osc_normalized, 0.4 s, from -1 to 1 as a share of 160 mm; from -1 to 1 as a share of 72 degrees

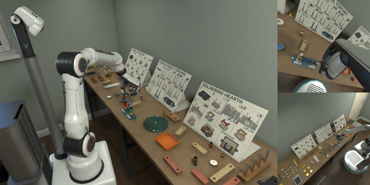R 408 407 170, -20 -2 -98, 98 0 -20, 1, tips 25 49 155, 27 80 157, 9 64 89, -14 61 79, -31 60 72. Base. Camera 153 -734 827, 24 85 -48, 95 -30 -7

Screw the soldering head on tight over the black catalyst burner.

[0.000, 0.001, 0.004, 0.000, 0.000, 0.000, 0.78, 0.000, -0.046, 0.000, -0.010, 0.064, -0.007, -0.003, -0.012, 0.077, 0.007, -0.025, 0.047, 0.005, -0.021, 0.058, 0.000, 0.000, 0.000]
